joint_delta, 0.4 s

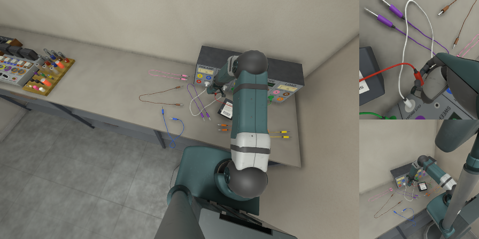R joints -11 62 89 9 -95, 647 81 941, 43 -53 -73, -1 81 -59, 2, tips 18 34 106, 18 58 107, 7 45 63. Torso joints 850. Base. Camera -3 189 1778, 40 11 -91, 26 -96 0

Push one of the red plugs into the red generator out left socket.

R504631290605455498t502516491i503487492m500500500
